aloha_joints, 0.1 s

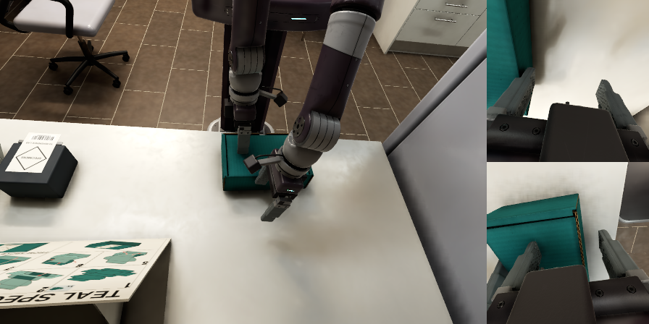R joints -18 48 15 113 6 -4 100, 408 -76 77, 14 4 -99, -99 -4 -14, 85. L joints -18 78 -5 64 20 34 94, 588 -26 74, 11 -24 -96, 99 5 10, 90. Torso joints 746. Base. Camera 845 -141 607, -55 11 -83, 4 99 10
[-0.310, 1.357, -0.080, 1.118, 0.357, 0.595, 1.638, 0.96, -0.321, 0.844, 0.254, 1.967, 0.107, -0.072, 1.740, 0.90, 0.746, 0.000, 0.000, 0.000]

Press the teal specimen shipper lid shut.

[-0.310, 1.358, -0.081, 1.115, 0.356, 0.597, 1.640, 0.96, -0.318, 0.844, 0.270, 1.945, 0.011, -0.050, 1.834, 0.90, 0.746, 0.000, 0.000, 0.000]
